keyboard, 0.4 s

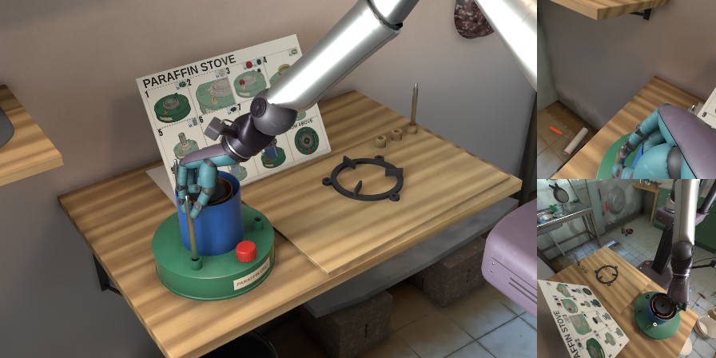R -163 678 925, -27 90 -34, -77 1 63, 0, tips 16 36 124, 16 58 125, 7 45 63, -10 43 56, -22 42 50. Base. Camera 868, -2 56 83, 100 4 0

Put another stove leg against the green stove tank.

> f9 x1
